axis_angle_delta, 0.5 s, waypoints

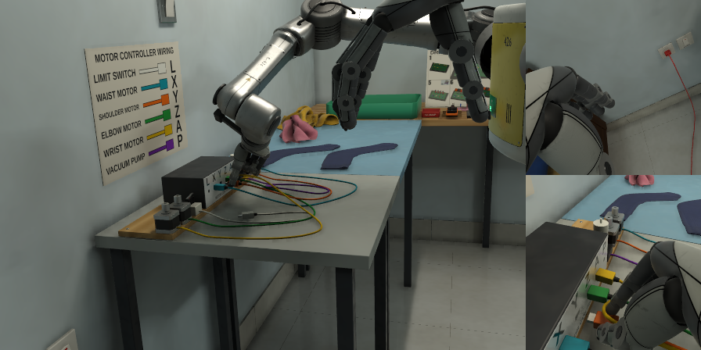R 690 -161 60, 48 -12 -87, -24 -97 0, 3, tips 16 37 134, 17 64 136, 7 49 67, -11 47 60. L 370 563 320, 0 0 -100, -100 0 0, 104, tips 9 10 133, 25 -112 135, 7 -113 135, -11 -113 131. Base. Camera 444 1111 403, 13 -96 -25, -99 -12 -6

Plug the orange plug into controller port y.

right position: 1.3 -0.2 0.0; rotation: 0.43 0.29 -0.85 1.4; gripper: 0.0; thumb: 0.1 1.4 -0.4; index: 0.2 -1.5 -0.5; middle: 0.0 0.0 0.0; ring: 0.0 0.0 0.0
left position: 0.0 0.0 0.0; rotation: 0.75 -0.66 0.00 0.1
base: 0.0 0.0 0.0
